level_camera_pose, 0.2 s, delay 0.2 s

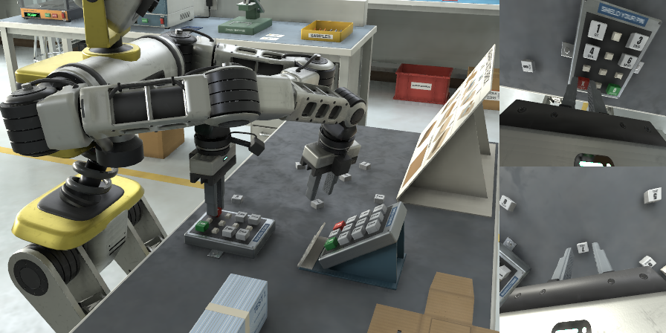R 142 549 1089, -16 96 24, 83 0 56, 36. L -72 545 1017, 0 100 0, -37 0 -93, 20. Base. Camera 588, 0 41 91, 100 1 0
R535637522484596524583500556036 L482636504500600500463500407020 B500500500

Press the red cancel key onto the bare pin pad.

R535642522483596524582500557000 L482637504500600500463500407035
